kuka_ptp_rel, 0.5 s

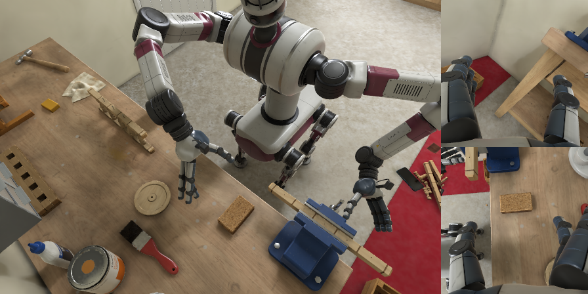R joints 149 5 71 72 -37 -52 52, 672 162 963, 0 61 -79, 100 0 0, 126, tips 0 -73 145, 23 103 129, 0 72 147, -23 103 129. L joints 104 119 36 129 109 -64 -103, 383 573 723, 88 44 -20, 48 -79 37, 126, tips 0 76 145, 23 -74 147, 0 -75 147, -23 -74 147. Torso joints 46. Camera 892 441 1629, -38 -41 -83, -67 74 -6

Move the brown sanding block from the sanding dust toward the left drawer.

END
